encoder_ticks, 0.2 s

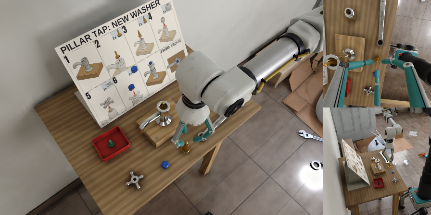R joints 72 42 -96 132 68 -86 -69, 405 -84 931, 0 0 -100, -94 33 0, 32, tips 0 -22 199, 20 11 199, -19 11 200. Torso joints 468. Base. Camera 177 175 1633, 43 -31 -85, -59 -81 0
2870,2527,960,3547,2823,1070,1258,32,0,-22,199,20,11,199,-19,11,200,468,0,0,2048

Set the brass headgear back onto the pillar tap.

2837,2525,942,3526,2780,1090,1283,32,0,-22,199,19,11,199,-19,11,200,468,0,0,2048
